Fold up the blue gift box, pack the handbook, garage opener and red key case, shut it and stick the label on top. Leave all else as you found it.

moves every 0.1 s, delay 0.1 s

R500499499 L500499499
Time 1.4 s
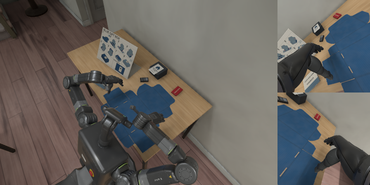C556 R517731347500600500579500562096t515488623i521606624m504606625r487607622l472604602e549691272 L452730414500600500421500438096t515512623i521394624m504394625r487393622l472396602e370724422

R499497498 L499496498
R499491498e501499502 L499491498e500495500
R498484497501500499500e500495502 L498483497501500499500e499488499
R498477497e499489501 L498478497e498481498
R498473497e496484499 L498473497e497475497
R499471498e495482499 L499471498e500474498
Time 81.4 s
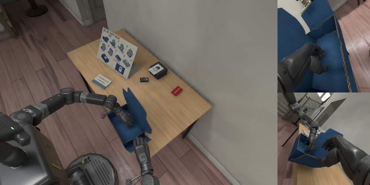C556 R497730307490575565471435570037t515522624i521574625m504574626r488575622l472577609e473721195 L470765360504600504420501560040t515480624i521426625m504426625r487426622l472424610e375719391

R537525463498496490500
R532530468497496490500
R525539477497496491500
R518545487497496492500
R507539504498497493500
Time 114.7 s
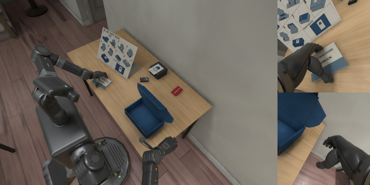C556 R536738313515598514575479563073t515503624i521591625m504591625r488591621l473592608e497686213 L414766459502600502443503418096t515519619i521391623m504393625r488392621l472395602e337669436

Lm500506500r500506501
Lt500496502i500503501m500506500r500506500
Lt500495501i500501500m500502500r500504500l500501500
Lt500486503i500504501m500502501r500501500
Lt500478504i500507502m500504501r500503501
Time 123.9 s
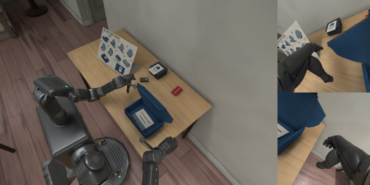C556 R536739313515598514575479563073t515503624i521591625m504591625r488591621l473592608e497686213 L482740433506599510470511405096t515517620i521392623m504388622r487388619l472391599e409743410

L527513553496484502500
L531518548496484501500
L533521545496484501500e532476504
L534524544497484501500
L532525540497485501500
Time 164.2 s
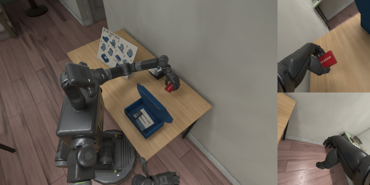C556 R533739269520598504596480518073t515503624i521591625m504591625r488591621l473592608e450686202 L554739422501600499424501565050t515487624i521422625m504421625r487421622l472426609e467720452

hold
hold
B499498503
B496494513
B491488527
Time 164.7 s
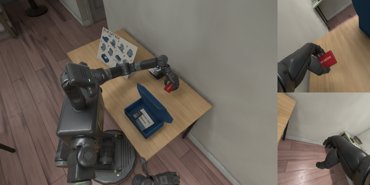C556 R533739269520598504596480518073t515503624i521591625m504591625r488591621l473592608e450686202 L554739422501600499424501565050t515487624i521422625m504421625r487421622l472426609e466720451

B486482542
B482476553
B479472562
B477468571
B476466575
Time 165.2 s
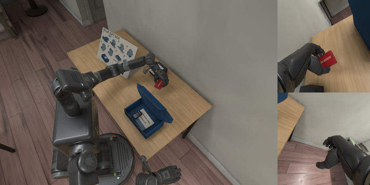C556 R536738277519598507592479533073t515503624i521591625m504591625r488591621l473592608e464685197 L532739431501600499415501552050t515487624i521422625m504421625r487421622l472426609e441720446

B476465575
B477466573
B478468570
B480472563
B483477552
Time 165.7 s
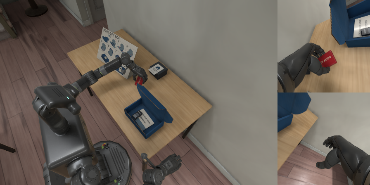C556 R538739290516598512580479557073t515503624i521591625m504591625r488591621l473592608e491686194 L493738437501600499404501527050t515487624i521422625m504421625r487421622l472426609e401720428

B487482541
B492489527
B496495513
hold
hold
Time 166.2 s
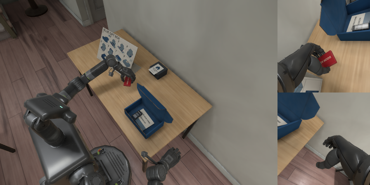C556 R538739297515598514571479567073t515503624i521591625m504591625r488591621l473592608e504686196 L473738437501600500401501514050t515487624i521422625m504421625r487421622l472426609e384720415

hold
hold
hold
L499498490501500499500
L499498479501499498500
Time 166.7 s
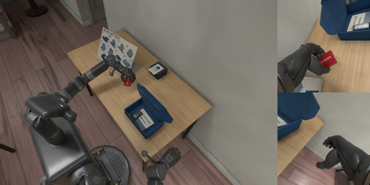C556 R538739297515598514572480567073t515503624i521591625m504591625r488591621l473592608e504686196 L474738437501600500401501514050t515487624i521422625m504421625r487421622l472426609e384720415

L499497462502498497500
L499495449503498496500
L499495440503498496500
L500495439503498495500
L504497441503498495500
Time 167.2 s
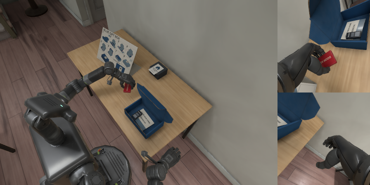C556 R538739297515598514572480567073t515503624i521591625m504591625r488591621l473592608e504686196 L474737418506600504401506511050t515487624i521422625m504421625r487421622l472426609e379725412

L509498442503498495500
L516501444503498496500
L523503446503498496500
L529504450503498495500
L533505451503498495500
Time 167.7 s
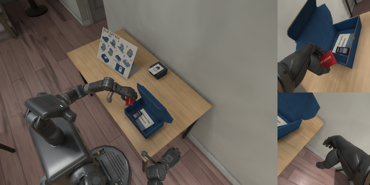C556 R538739297515598514572480567073t515503624i521591625m504591625r488591621l473592608e504686196 L480737391514599510401513508050t515487624i521422625m504421625r487421622l472426609e385732406

L535506452503498495500
L536507453503498495500
L537508455503498495500
L538510460
L533518471498499502500
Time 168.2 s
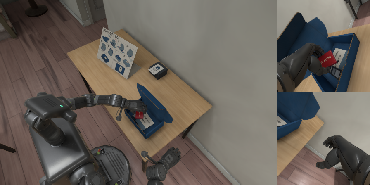C556 R538739297515598514572480567073t515503624i521591625m504591625r488591621l473592608e504686196 L498741367521596516402520505050t515487624i521422625m504421625r487421622l472426609e405740393

L524526484494500507500e520499487
L513534496491500511500e511494500
L505536502489500513500e505495503
L501531503491500511500
L500522501493500507500
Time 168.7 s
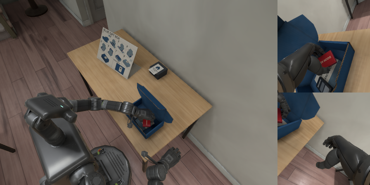C556 R538739297515598514572480567073t515503624i521591625m504591625r488591621l473592608e504686196 L509754359509599507400508503050t515487624i521422625m504421625r487421622l472426609e415740387

L500513500497500504500
L499507501
hold
L499500501
hold
